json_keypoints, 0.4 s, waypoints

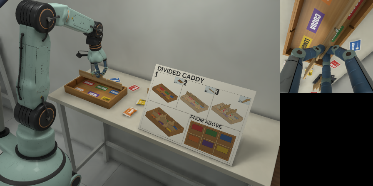R 385 61 963, 7 -1 -100, 99 9 7, 0, tips 0 -12 146, 5 3 145, -5 3 146. Base. Camera -459 -827 1647, 67 50 -55, 60 -80 1
{"arm": {"points": [377.0, 61.5, 1083.1, 375.4, 59.8, 962.8, 395.2, 61.6, 964.1], "thumb": [0.0, -11.9, 146.0], "index": [5.0, 3.2, 145.4], "middle": [-5.3, 3.2, 145.7]}, "base": [0.0, 0.0, 0.000]}

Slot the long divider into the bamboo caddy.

{"arm": {"points": [369.2, 78.3, 1070.3, 351.0, 76.7, 950.2, 389.0, 80.2, 950.4], "thumb": [0.0, 8.8, 133.7], "index": [-17.2, -10.2, 126.4], "middle": [18.2, -10.2, 126.4]}, "base": [-0.2, 0.1, 0.000]}
